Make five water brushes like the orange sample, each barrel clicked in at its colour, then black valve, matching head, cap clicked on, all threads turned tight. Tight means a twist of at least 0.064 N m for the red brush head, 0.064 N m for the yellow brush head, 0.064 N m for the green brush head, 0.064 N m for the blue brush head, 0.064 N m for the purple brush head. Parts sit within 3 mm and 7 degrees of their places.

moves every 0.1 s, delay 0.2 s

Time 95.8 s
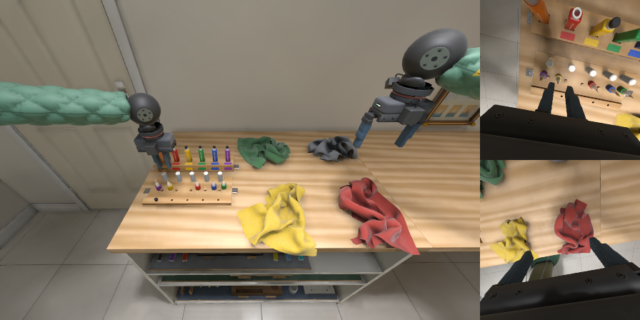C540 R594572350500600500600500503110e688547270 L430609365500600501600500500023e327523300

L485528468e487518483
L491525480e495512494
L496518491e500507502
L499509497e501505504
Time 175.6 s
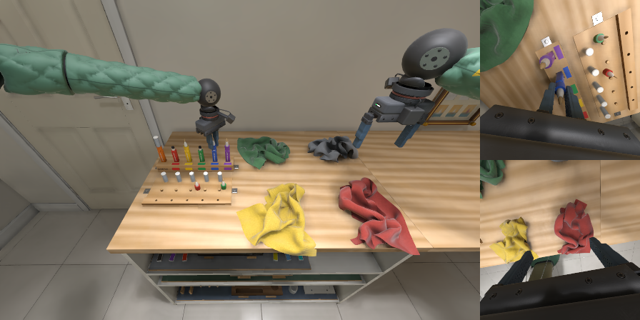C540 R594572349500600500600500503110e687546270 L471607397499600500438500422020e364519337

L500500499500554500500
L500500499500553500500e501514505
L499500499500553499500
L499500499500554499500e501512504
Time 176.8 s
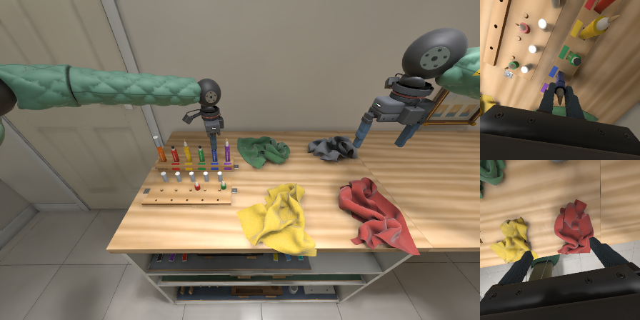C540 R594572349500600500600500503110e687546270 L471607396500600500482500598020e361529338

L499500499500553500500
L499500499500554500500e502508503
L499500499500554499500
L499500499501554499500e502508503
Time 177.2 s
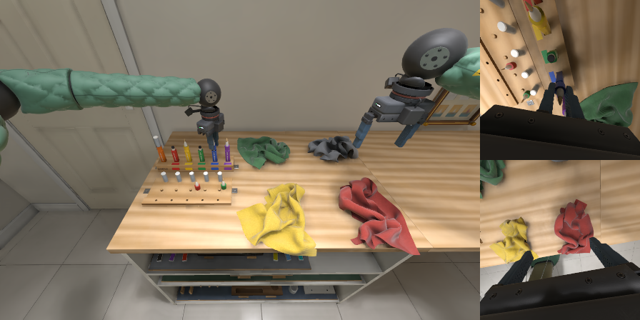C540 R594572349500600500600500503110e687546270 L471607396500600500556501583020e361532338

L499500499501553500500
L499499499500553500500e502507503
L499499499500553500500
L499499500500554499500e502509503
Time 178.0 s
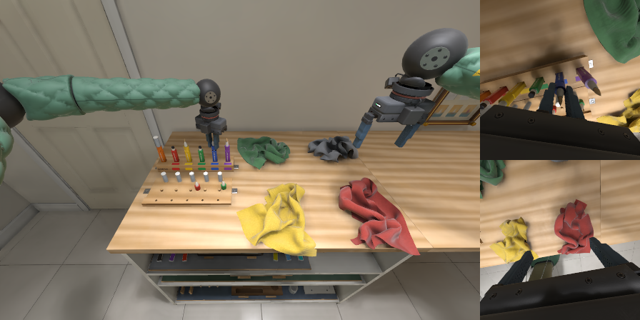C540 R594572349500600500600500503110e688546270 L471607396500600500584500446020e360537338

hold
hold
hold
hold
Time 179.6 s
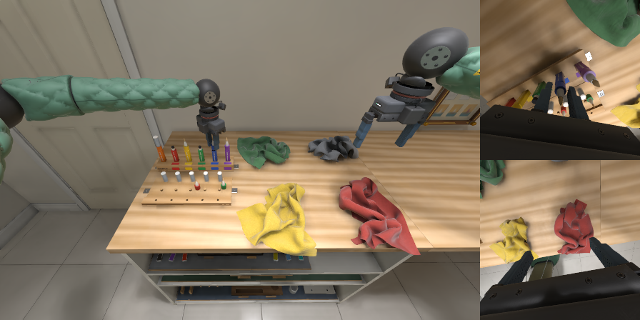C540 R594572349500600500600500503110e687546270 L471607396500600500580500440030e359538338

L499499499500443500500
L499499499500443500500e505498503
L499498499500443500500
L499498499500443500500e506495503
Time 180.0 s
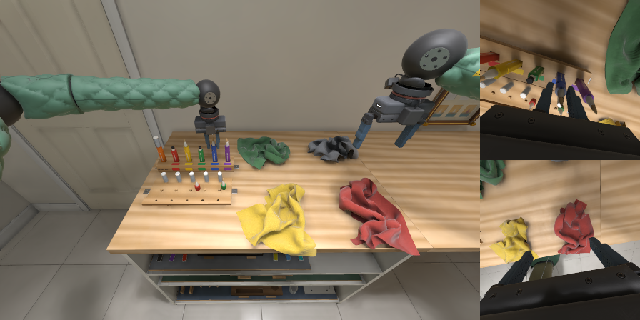C540 R594573349500600500600500503110e688546270 L471608396500600500598500519027e359536338

L499499499500443500500
L499498499500443500500e506494503
L500499498500443500500
L500498499500443500500e506495503
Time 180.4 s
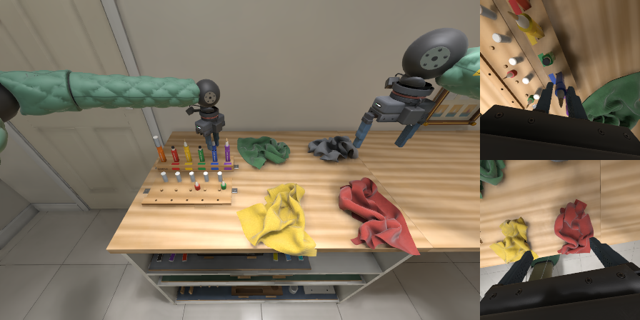C540 R594572349500600500600500503110e687546270 L471607396500600500552500585027e360533338

L499499499500444500500
L499498499500442500500e507493503
L499499499500443500500
L499498499500443500500e506495503
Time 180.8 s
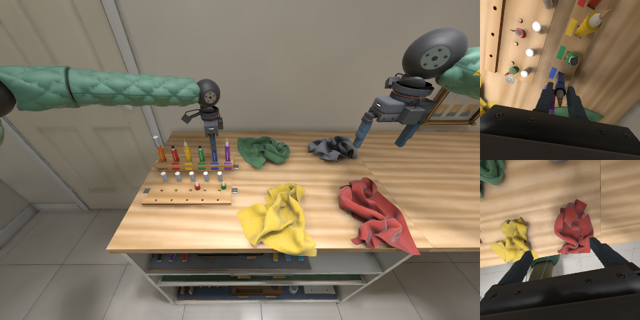C540 R594572349500600500600500503110e687546270 L471607396500600500473500596027e361530337

L499499499500442500500
L499498499500442500500e507493503
L499499499500442500500
L499498499500443500500e507494503
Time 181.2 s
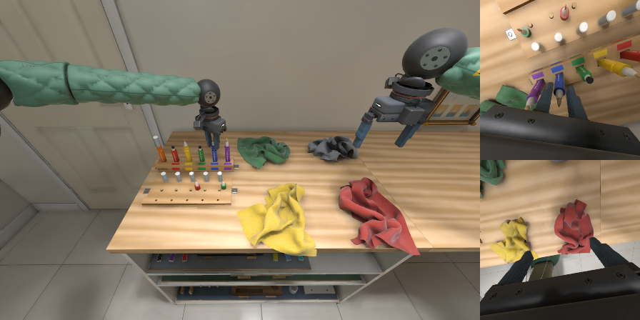C540 R594572349500600500600500503110e687546270 L471607396500600500410500544027e361527337

L499499499500444500500
L499498499501444500500e507492502
L499499499501443500500
L499498499500443500500e507491502
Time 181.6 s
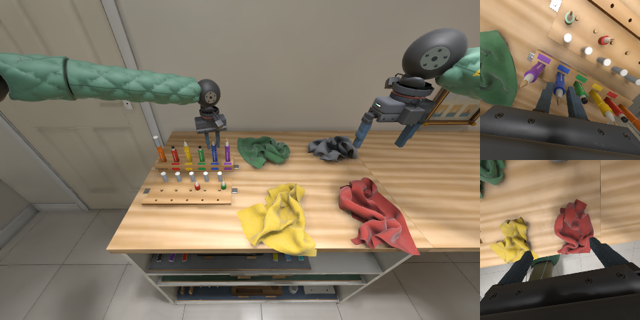C540 R594572349500600500600500503110e687546270 L471607396500600500407500463027e363523337

L499499499500443499500
L500498499500443500500e508492503
L499499498500444500500e509491503
L500498499500455500500
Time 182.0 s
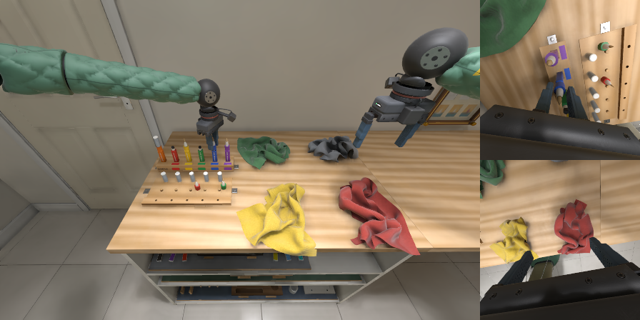C540 R594572349500600500600500503110e687546270 L471607396500600500464500407027e364519336

L499499499500476500500
hold
hold
L499499499501501500497
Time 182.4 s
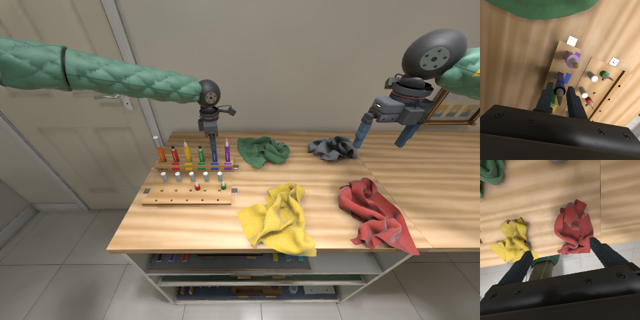C540 R594573349500600500600500503110e687546270 L471607396500600500515500401027e365515336

hold
L499498499500500500497
L499498499
L499499499500500500497
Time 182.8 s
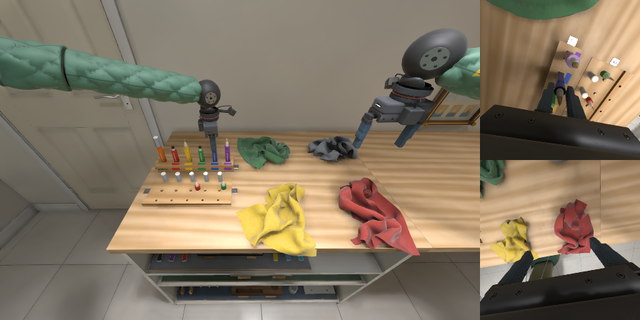C540 R594573349500600500600500503110e687546270 L471607396500600500514500401022e366515336

hold
L499499499500500500497
hold
L499499499500513500500
L499499499500535500500e501510504
L499499499500550499500
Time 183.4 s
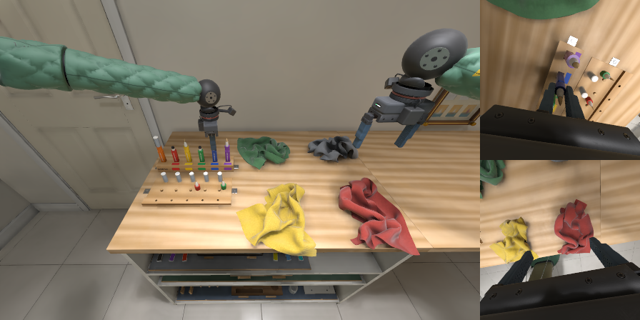C540 R594573349500600500600500503110e687546270 L471607396500600500514500401020e366515336

L499499499500557500500e500514505
L499499498500558500500
L500499498500558500500e501513505
L499499499500557500500
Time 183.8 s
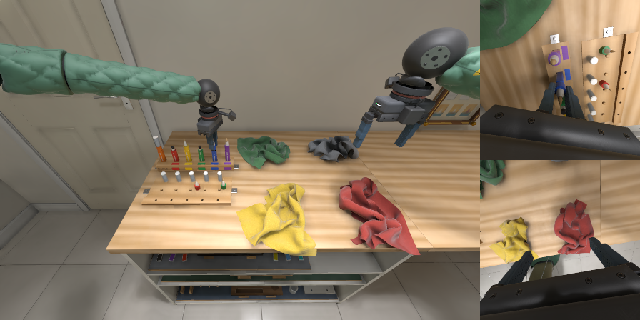C540 R594572349500600500600500503110e687546270 L471607396500600500453500412020e364519336

L499499499500557500500e502512505
L499499499500556500500
L499499499500558500500e502512505
L499499499499558500500
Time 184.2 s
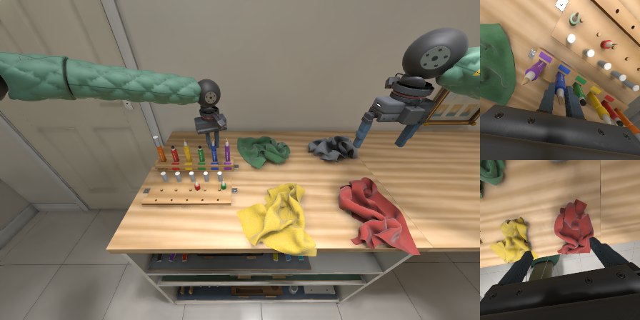C540 R594572349500600500600500503110e687546270 L471607396500600500403500475020e363523337

L499499499500557500500e502511504
L499499499500558500500
L499499498500557500500e502510504
L499499499500557500500
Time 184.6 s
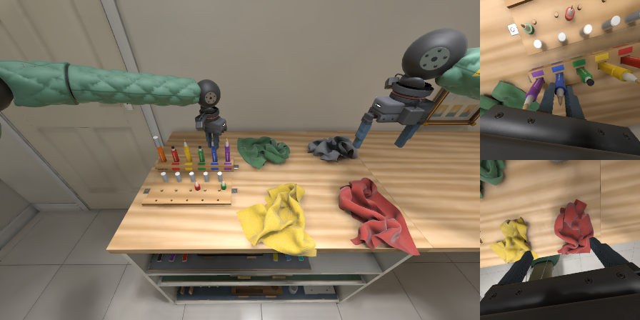C540 R594572349500600500600500503110e687546270 L471607396500600500417500556020e361527337

L499499499500557500500e504510505
L499499499500558500500
L499499499500559500500e503509504
L499499499500558500500
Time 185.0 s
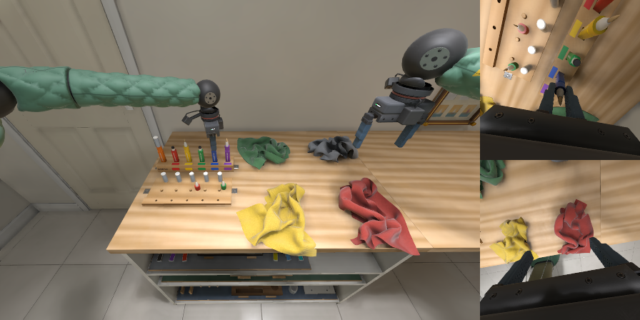C540 R594572349500600500600500503110e688546270 L471607396500600500484500599020e361531338

L499499499500558500500e503509504
L499499499500557500500
L499499499500558500500e504508504
L499499499500557500500
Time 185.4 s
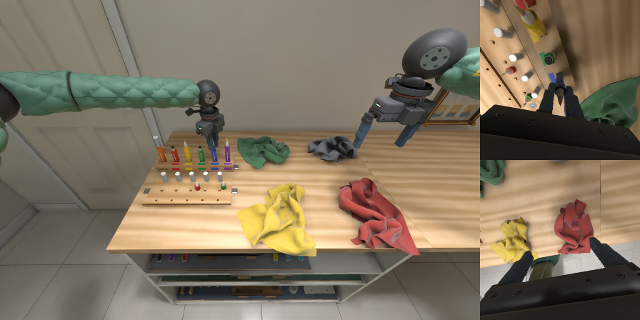C540 R594572349500600500600500503110e687546270 L471608396500600500563500578020e360534338

L499499499500558500500e504507504
L499499499500557500500
L499499499500557500500e504507504
L499499499500558500500
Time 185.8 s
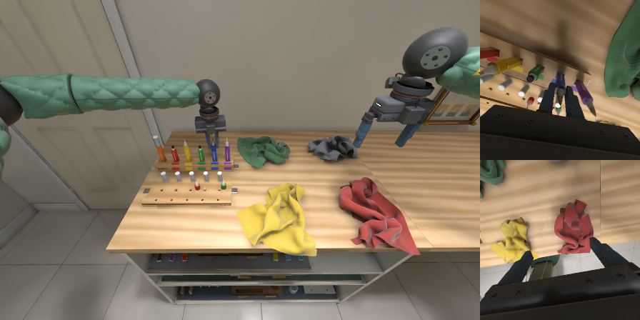C540 R594572349500600500600500503110e688546270 L471607396500600500600500504020e360536338

L499499499500557500500e504508504
L499499499500545500500
L499499499500523500500
hold
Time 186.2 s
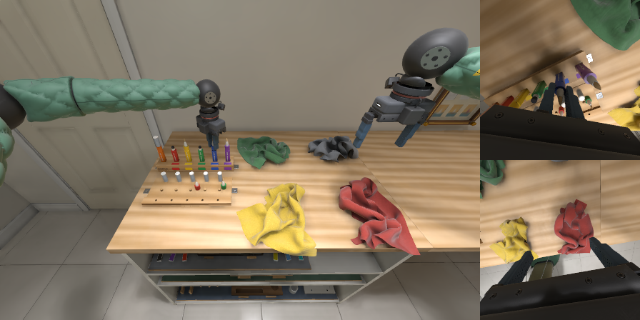C540 R594572349500600500600500503110e688546270 L471607396500600500571500429020e359538338

hold
L499499498501500500510
L499499498501500500507
L499499499500500500500
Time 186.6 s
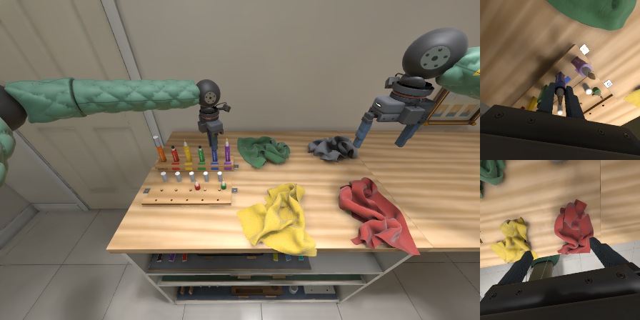C540 R594572349500600500600500503110e688546270 L471608396500600500555500416020e359539338

hold
L500499499500496500500
L499499499500477500500e505497503
L499498499500456500500
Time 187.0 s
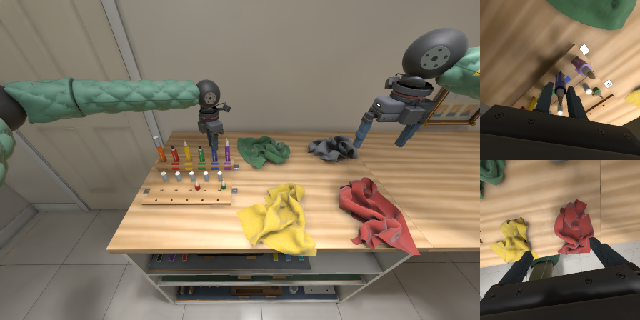C540 R594572349500600500600500503110e688546270 L471608396500600500555500416027e359539338

L499497499500445500500e505497503
L499499499500443500500
L499499499501442500500e505497503
L499499499501443500500
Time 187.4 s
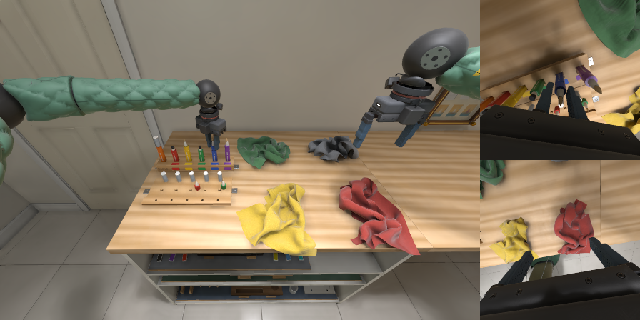C540 R594572349500600500600500503110e687546270 L471608396500600500589500455027e359537338

L499498499500442500500e506494503
L499499499500443500500
L500498499500442500500e505497503
L499498499500443500500
